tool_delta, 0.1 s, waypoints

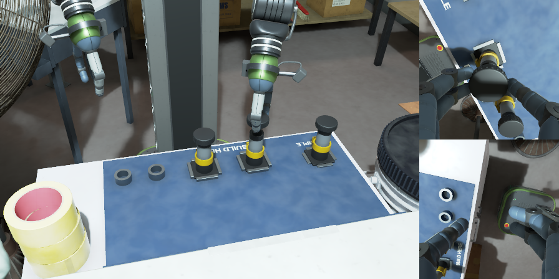R -250 466 782, 0 100 0, -50 0 87, 51, tips 0 -35 145, 12 33 146, -12 34 147. L 108 525 731, 0 100 0, -24 0 -97, 40, tips 0 29 145, 12 -27 146, -12 -28 146. Base. Camera 663, 0 63 78, 100 0 0

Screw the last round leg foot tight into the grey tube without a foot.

R500500500500499499499t500501500i500500500m500500500 L500499510500500500485t500490498i500507499m500510497 B500500500
